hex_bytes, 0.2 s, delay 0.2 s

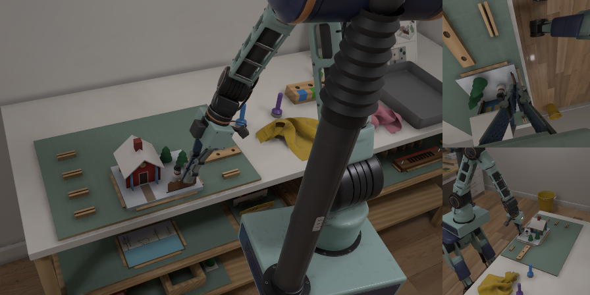R -16 812 807, -34 93 -16, 44 0 -90, 2. Base. Camera 884, 6 66 75, 100 -8 0

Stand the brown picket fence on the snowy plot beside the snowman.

7FC7EE809800800800FFF800800800
